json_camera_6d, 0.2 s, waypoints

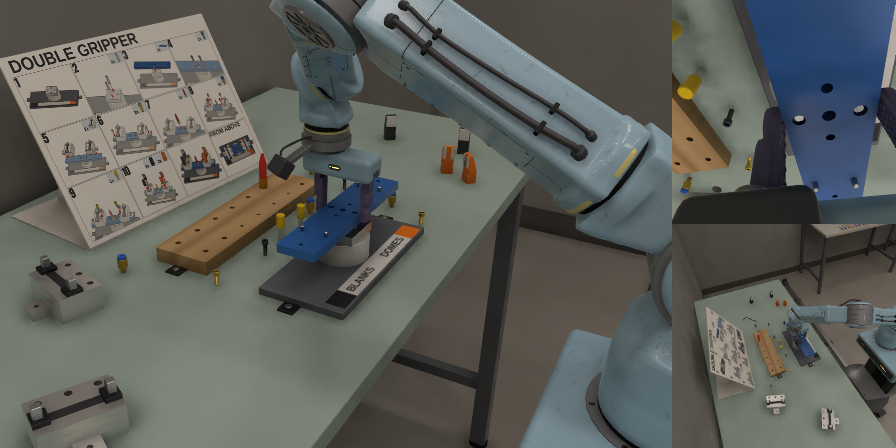R -16 -29 1080, -2 89 45, 88 23 -41, 58. Base. Camera 549, 2 -89 -45
{"arm": {"position": [-0.016, -0.029, 1.080], "rotation": [0.467, -0.390, 0.794, 0.884, 0.230, -0.407], "gripper": 0.058}, "base": [0.000, 0.000, 0.000]}

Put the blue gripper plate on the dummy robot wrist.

{"arm": {"position": [-0.016, -0.022, 1.083], "rotation": [0.465, -0.391, 0.795, 0.885, 0.226, -0.407], "gripper": 0.048}, "base": [0.000, 0.000, 0.000]}
